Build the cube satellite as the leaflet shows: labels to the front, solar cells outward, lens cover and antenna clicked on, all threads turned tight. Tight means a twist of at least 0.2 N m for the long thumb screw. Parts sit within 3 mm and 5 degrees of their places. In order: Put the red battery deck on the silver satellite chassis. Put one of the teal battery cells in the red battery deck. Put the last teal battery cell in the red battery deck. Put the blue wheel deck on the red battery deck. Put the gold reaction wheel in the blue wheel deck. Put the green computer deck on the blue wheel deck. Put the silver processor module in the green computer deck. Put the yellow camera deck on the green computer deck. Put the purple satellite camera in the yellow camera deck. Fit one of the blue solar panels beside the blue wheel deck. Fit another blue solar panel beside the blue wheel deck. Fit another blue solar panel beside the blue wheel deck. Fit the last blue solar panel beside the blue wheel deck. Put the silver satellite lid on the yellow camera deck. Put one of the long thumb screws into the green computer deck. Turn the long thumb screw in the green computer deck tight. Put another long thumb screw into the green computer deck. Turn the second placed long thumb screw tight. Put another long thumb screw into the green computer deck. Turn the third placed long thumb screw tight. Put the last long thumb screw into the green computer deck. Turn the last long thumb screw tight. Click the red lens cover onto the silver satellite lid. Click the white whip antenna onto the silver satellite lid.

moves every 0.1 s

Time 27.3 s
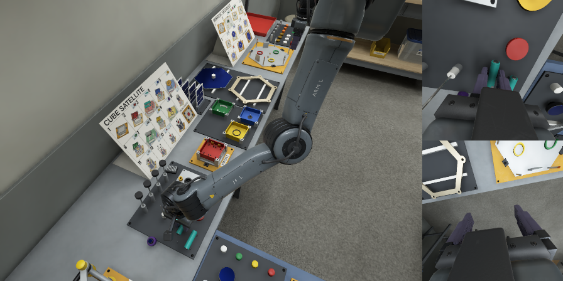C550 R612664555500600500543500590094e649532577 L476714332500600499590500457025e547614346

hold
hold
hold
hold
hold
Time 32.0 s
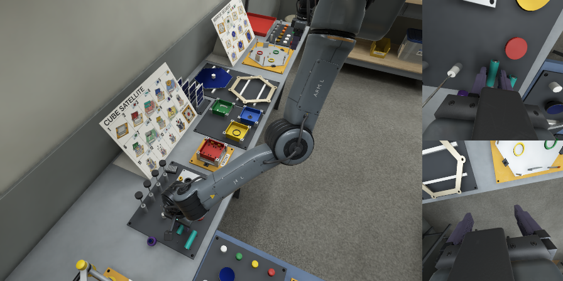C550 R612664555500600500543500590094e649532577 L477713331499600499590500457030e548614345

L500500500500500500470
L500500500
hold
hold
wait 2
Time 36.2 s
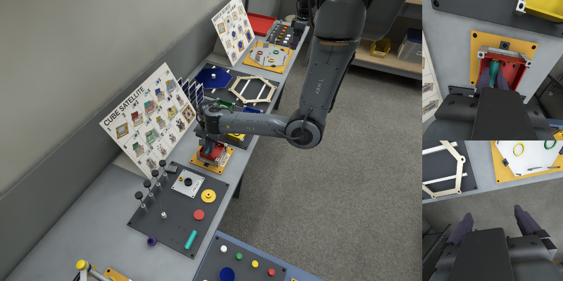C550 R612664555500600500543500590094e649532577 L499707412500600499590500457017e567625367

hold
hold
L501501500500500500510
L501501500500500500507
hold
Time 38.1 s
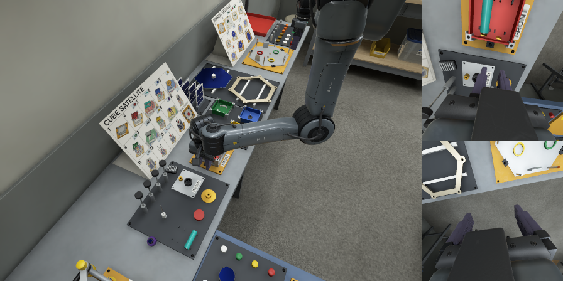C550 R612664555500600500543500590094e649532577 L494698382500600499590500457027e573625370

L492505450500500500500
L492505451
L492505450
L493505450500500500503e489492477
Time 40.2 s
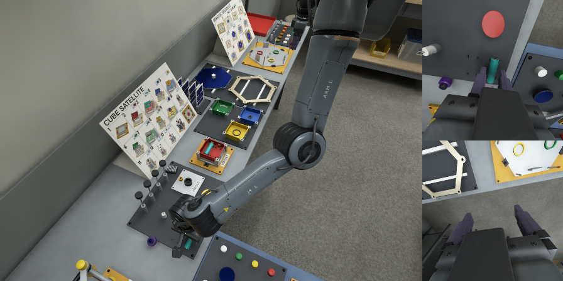C550 R612664555500600500543500590094e649532577 L484711320500600500590500457030e553613341

L500513500
L500508500499500501500
hold
L501500500500500500500
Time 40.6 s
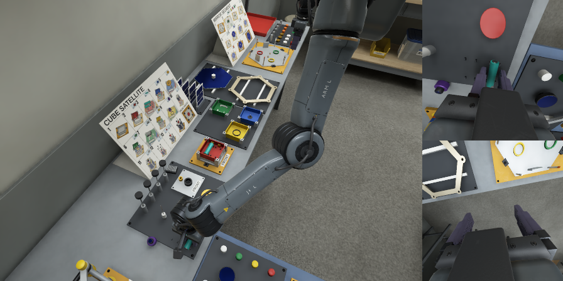C550 R613664555500600500543500590094e649532577 L484714320500600499590500457030e552613342

L499500500500500500470
hold
hold
hold
hold
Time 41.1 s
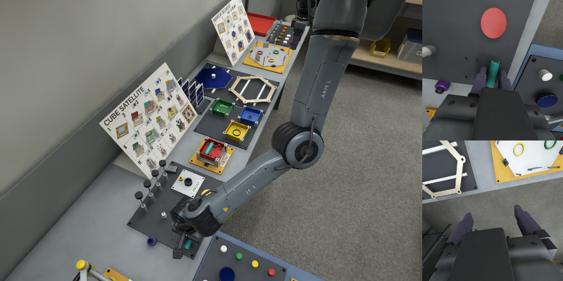C550 R612664555500600500543500590094e649532577 L484714320500600499590500457030e552612342

hold
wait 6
L500500501
hold
L499500501
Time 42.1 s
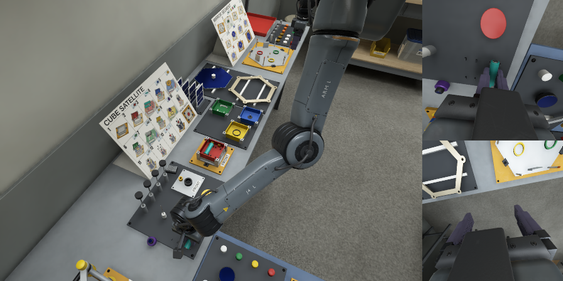C550 R613664555500600500543500590094e649532577 L484714320500600499590500457017e552613342

hold
hold
L501486508
L503474517
L508479530
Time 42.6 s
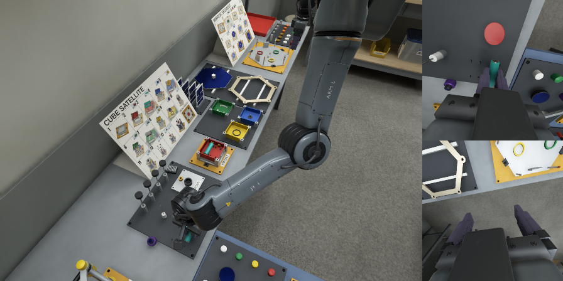C550 R612664555500600500543500590094e649532577 L485707325499600499590500457017e557614342

L511488544e522514521
L513493552e522516526
L513494552e520513526
L512494551e518511526
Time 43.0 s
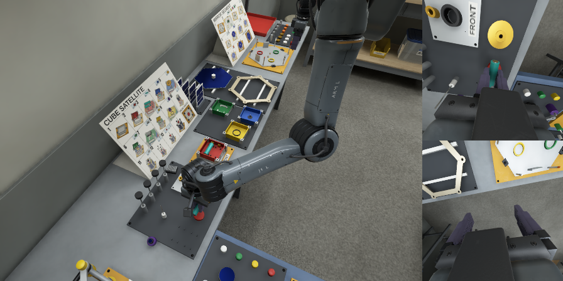C550 R612664555500600500543500590094e649532577 L491703347499600499590500457017e567620352

L512494551e516510526
L512494552e515509526
L512494552501500500500e515507526
L512494551
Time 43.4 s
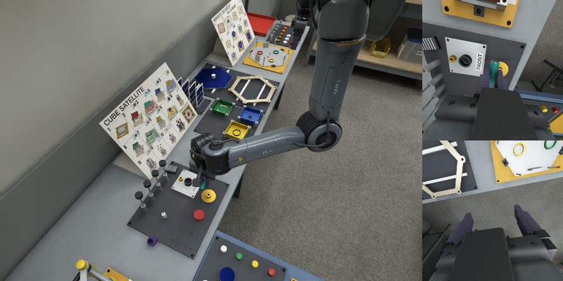C550 R612664555500600500543500590094e649532577 L496700370499600499590500457017e575624364

L512494551
L512495551
L512496551
L513498551
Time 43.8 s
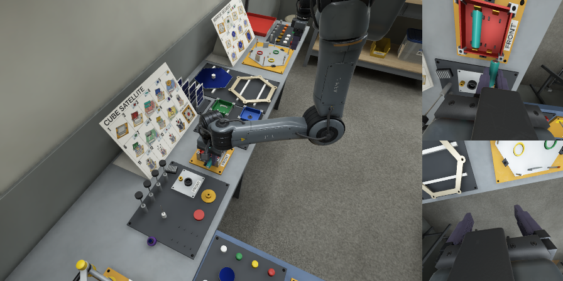C550 R612664555500600500543500590094e649532577 L502698393500600499590500457017e580625370

L512500549
L509503540
L506506529
L504505515
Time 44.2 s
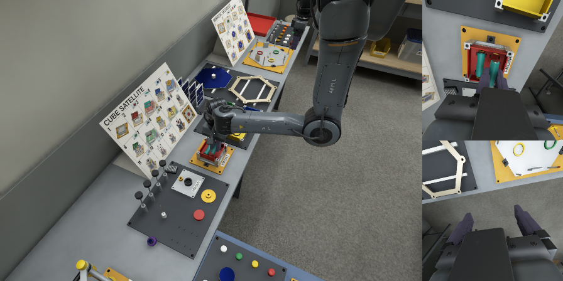C550 R612664555500600500543500590094e649532577 L506700409500600499590500457017e579624369

hold
hold
hold
hold
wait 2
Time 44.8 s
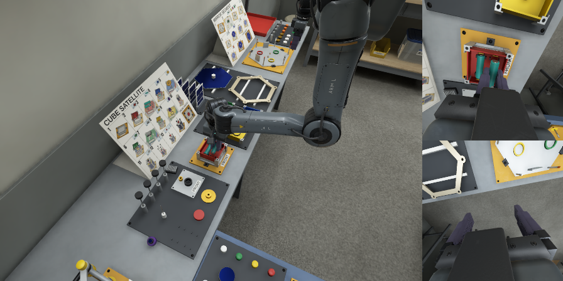C550 R612664555500600500543500590094e649532577 L506700409500600500590500457017e579624368

L499504500
L499509500
L499511499499500500500
L500510499
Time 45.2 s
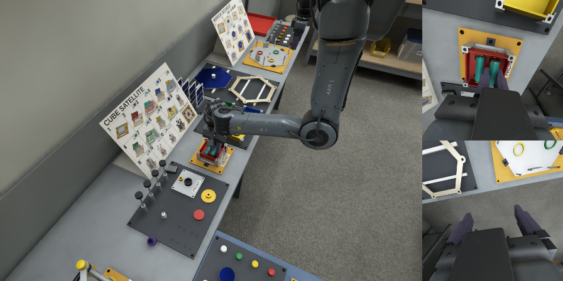C550 R612664555500600500543500590094e649532577 L506704409500600499590500457017e576624366

L500508500
L500506500
L501505500
L500505500
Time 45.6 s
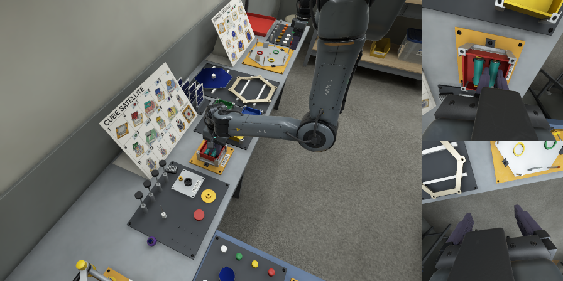C550 R612664555500600500543500590094e649532577 L506707409500600499590500457017e574624364

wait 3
L500501500500500500510
L500501500500500500507
hold
hold
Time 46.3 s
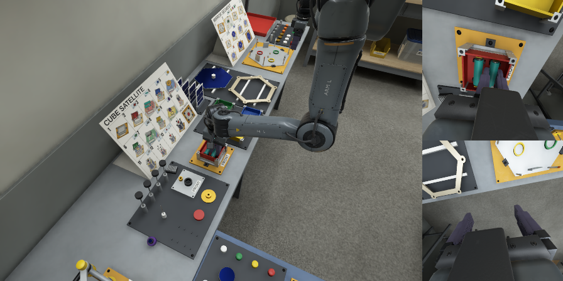C550 R612664555500600500543500590094e649532577 L506707409500600499590500457023e574624364

hold
L500500500
hold
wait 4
L501500500
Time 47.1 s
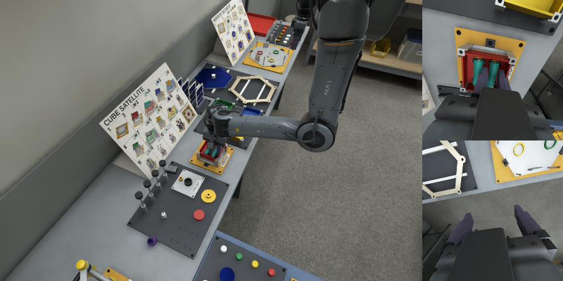C550 R612664555500600500543500590094e649532577 L506707409500600499590500457024e574624363

hold
hold
hold
L500484500
L501470502500503500508
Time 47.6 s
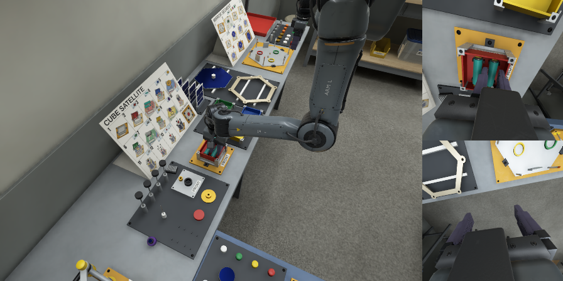C550 R612664555500600500543500590094e649532577 L506705409500600499590500457024e576624365

L507468511500515500500
L513474520500528500517
L518486526500537500500
L521497530500542499514
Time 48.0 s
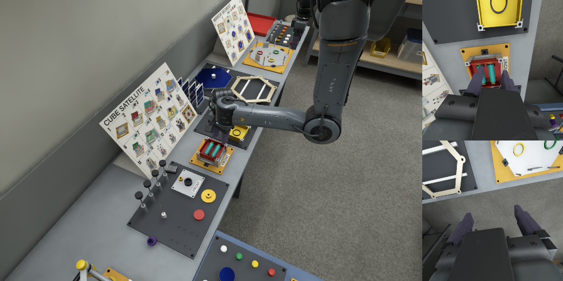C550 R613664555500600500543500590094e649532577 L512694417499600499568500427041e580625371

L521501531500544499500
L521503532500544500508
L522504531501544500500
L522504530501544499508e476500500
